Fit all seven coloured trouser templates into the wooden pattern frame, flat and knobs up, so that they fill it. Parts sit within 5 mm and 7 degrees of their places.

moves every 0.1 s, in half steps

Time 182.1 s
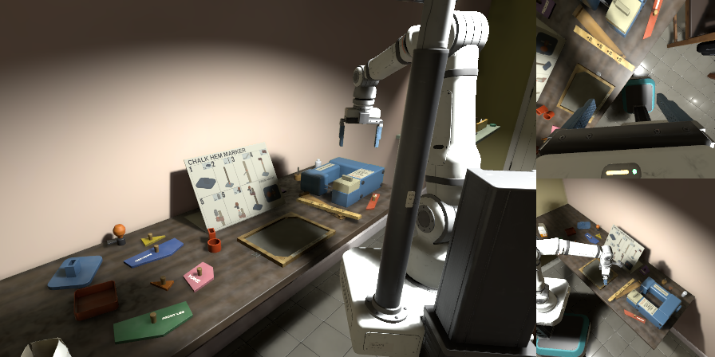C520 R580572532500600499600500493110e602486446

R500500500500500500493
R504504504500498500500
R507510510500494500493
R517524523500486500493
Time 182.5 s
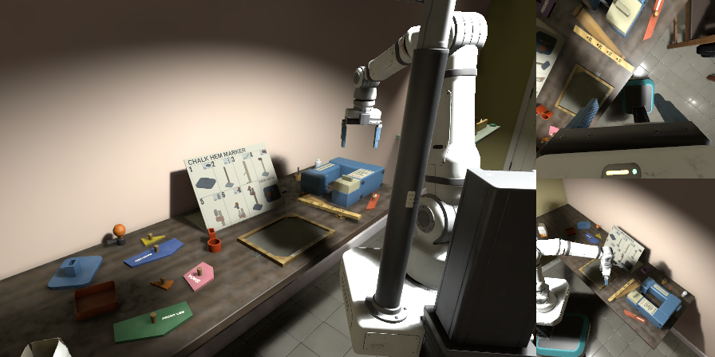C520 R581573534500600499600500496096e602486447

R526540538500478500493
R537558552500474500493
R546570565500472500493
R552576569500470500493
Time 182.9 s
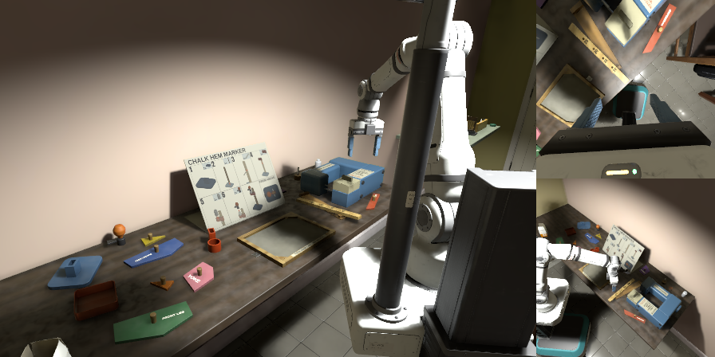C520 R589586545500600499599501515082e602489459

R554578571502470500493
R554578571502470500493
R554578573502470498493
R552580573502470498493
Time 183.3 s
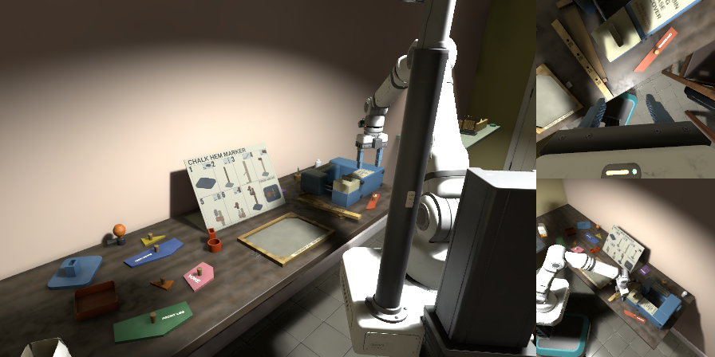C520 R601602560500600499593500536068e604497476

R552580573502472500493
R552580571500472500493
R552580571500470500493
R548576565502470498493
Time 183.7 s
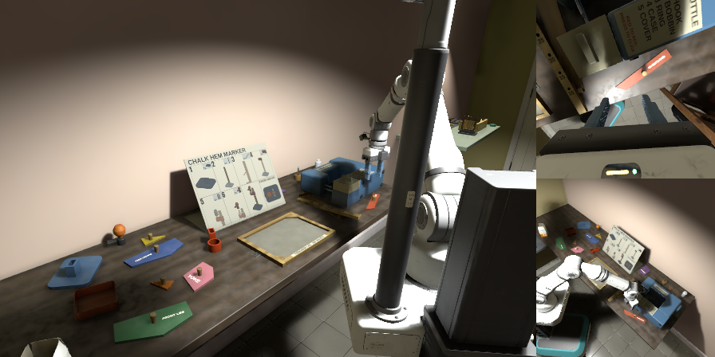C520 R610617573499600499585501552058e608510494

R543570557502470500493
R533560544502472500493
R524552534502472500493
R515538521502478498493
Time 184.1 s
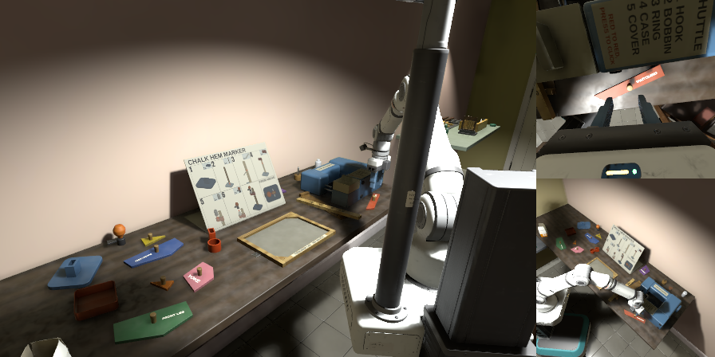C520 R618631583499600499571501571040e612521504

R507524510500484498493
R502514504500492500493
R500506500500496500493
hold
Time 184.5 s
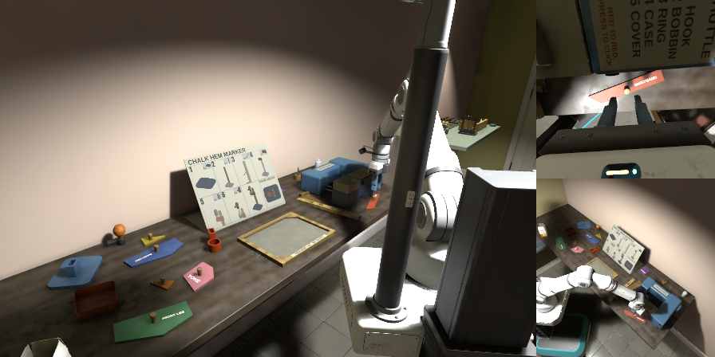C520 R618634584500600499567501575030e613524507

hold
R498500500
R500508502
R500518504
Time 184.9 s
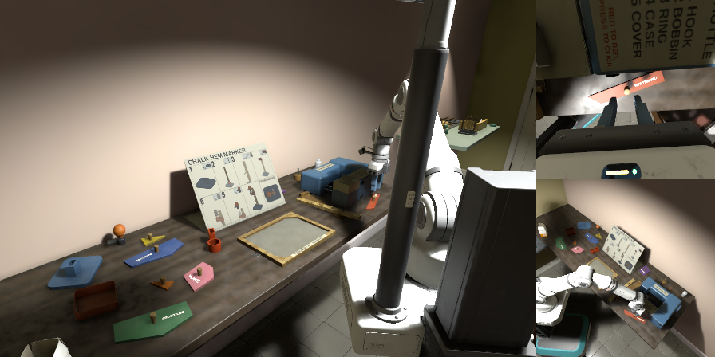C520 R618635584500600499567501575030e613524507

R500530504
R500538506502502500500
R500540504
R500536502
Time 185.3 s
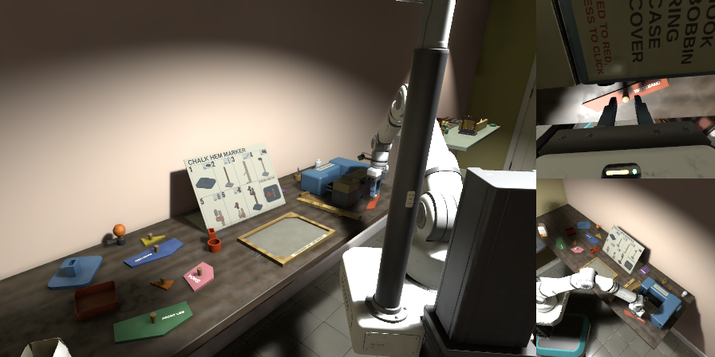C520 R618643585500600500567500574030e613528510

R500528500
R500522498
R500514500
R500508500
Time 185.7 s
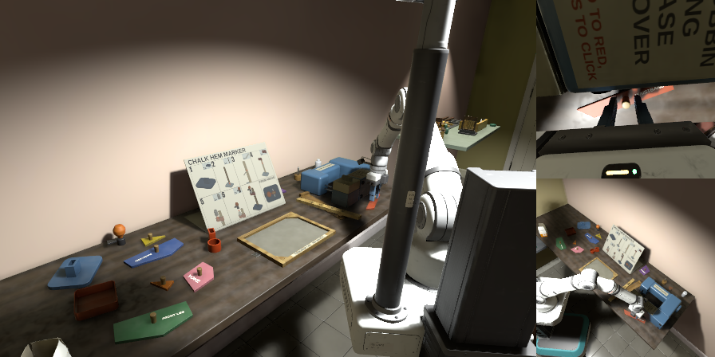C520 R618647585500600500567500574030e613531511

hold
hold
R500500498500500502493
hold
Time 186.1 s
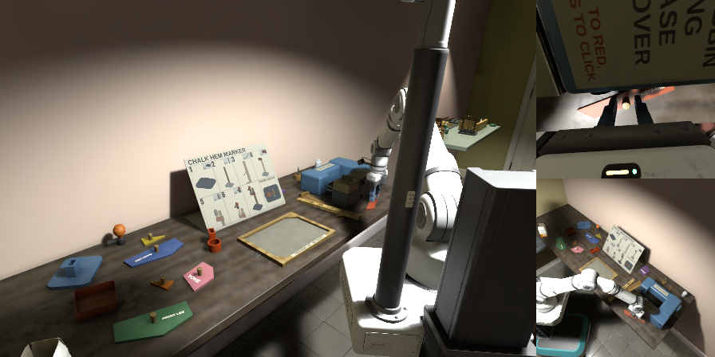C520 R618647585499600500567501574030e613531511

hold
R500500500500500500493
R500500500500500500493
R500500500500500500493
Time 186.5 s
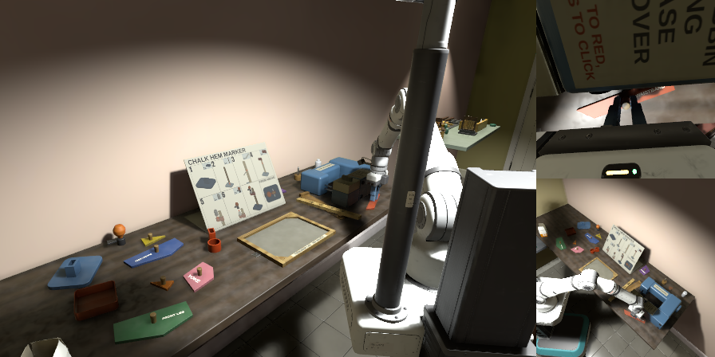C520 R618647585499600500567501574014e613531511

R500500500500500500493
hold
hold
R500500500500500500495
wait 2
R500488500
R500474500
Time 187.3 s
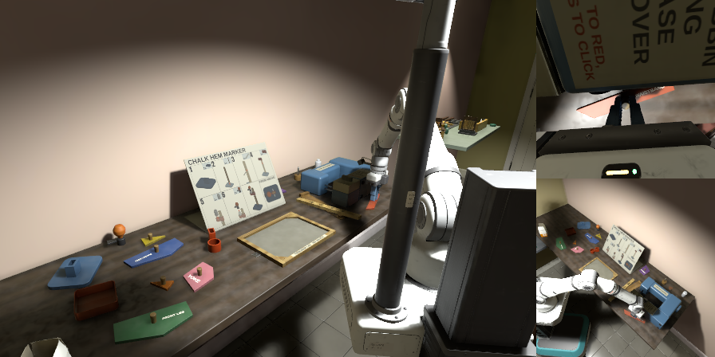C520 R618647585499600500567501574012e613531511

R500450498
R500430498
R500412500500502500500
R498406498500504500500
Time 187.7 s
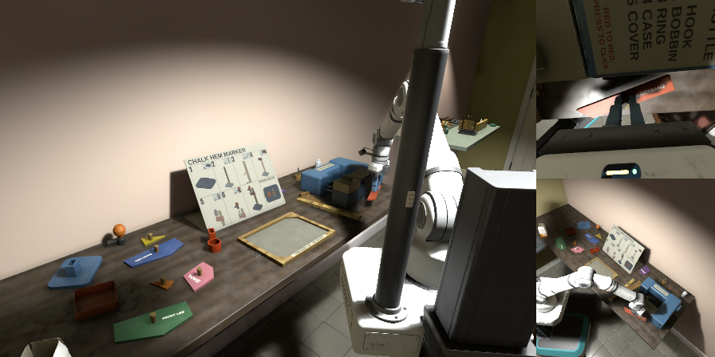C520 R618634585499600500568501574012e613524507

R489416487500506500500
R476436472500506500500
R455458451500506500500
R438476432500506500500
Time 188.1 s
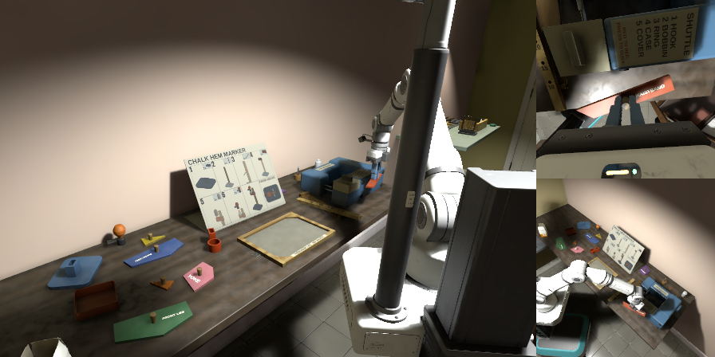C520 R613620580499600501571500571012e610514499

R427490419498506500500
R425498417498506500500
R425506419500506500500
R425510419500506500500
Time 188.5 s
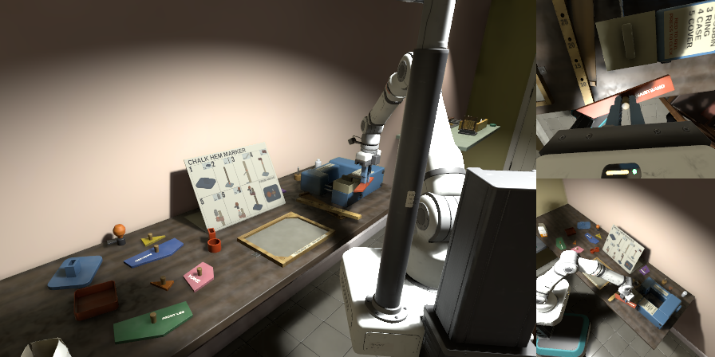C520 R598619563500600501574500567012e603505488

R425512417500506502500
R425514419498506502500
R425514419498506502500
R425516419500506500500
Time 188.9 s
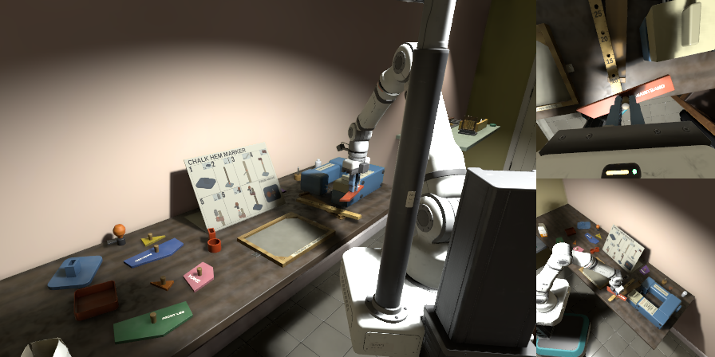C520 R582622547499600500577500564012e596500479

R427516419500508500500
R427516419
R425518419498506502500
R425518419500506502500
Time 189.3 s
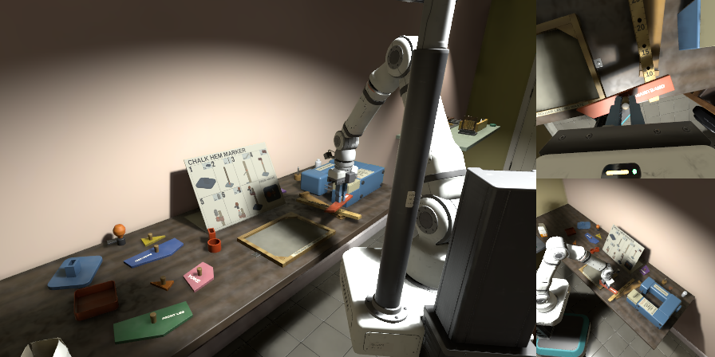C520 R569625532500600501579500561012e589497472

R425518419500506502500
R427518419500506502500
R427520421498506502500
R427520421498506500500
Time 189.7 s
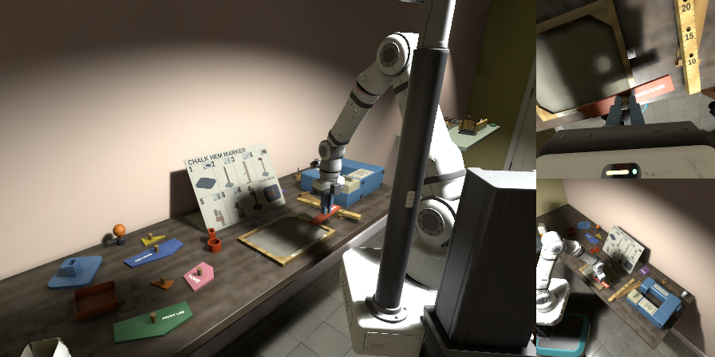C520 R552629513499600501582500557012e582495466

R425522419498506500500
R425522421500506502500
R432524426500506502500
R440524434500506502500
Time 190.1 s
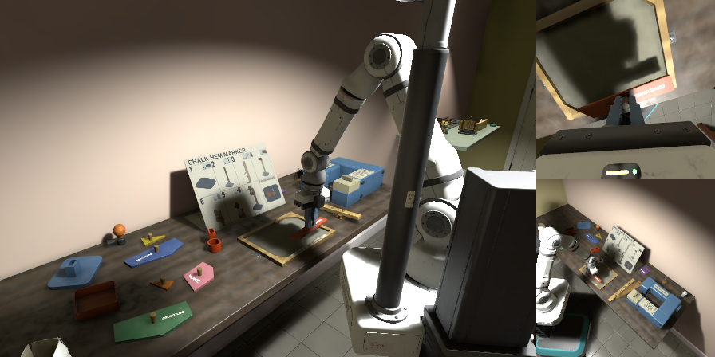C520 R537634497500600501585500553012e572497461

R449524447498506502500
R462522460498506500500
R477520477
R491516491500502500500
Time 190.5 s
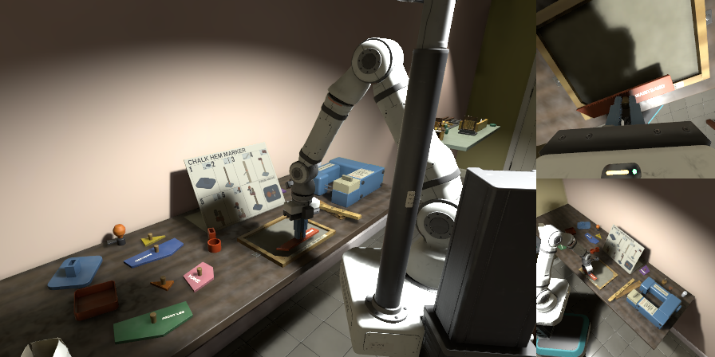C520 R529639488500600500587500550012e565499459

R498510500500502502500
hold
hold
hold
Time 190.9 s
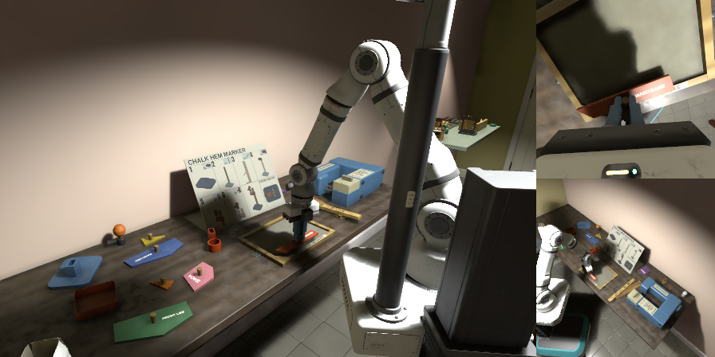C520 R528640488499600500587500549012e564500460

R500506500
R500512502
R500514502
R500512502
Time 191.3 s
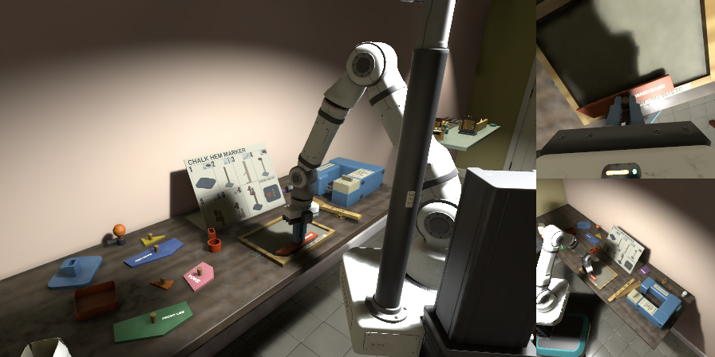C520 R528642489499600500587500549012e563501461

R502510500
R500510500
R500510498
R500510498
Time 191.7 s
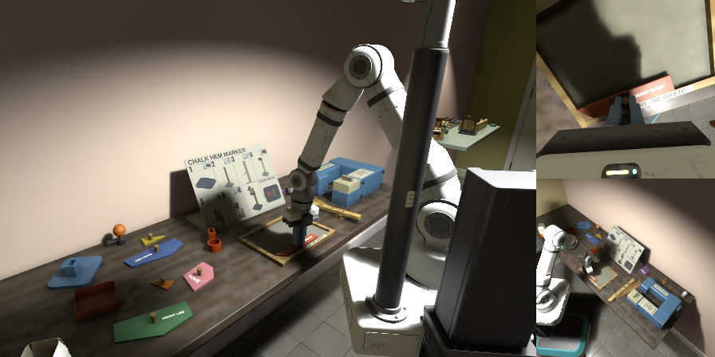C520 R528644489499600500587500549012e562502462

R502508498
R502506498
R500502498
R500502498500500500517
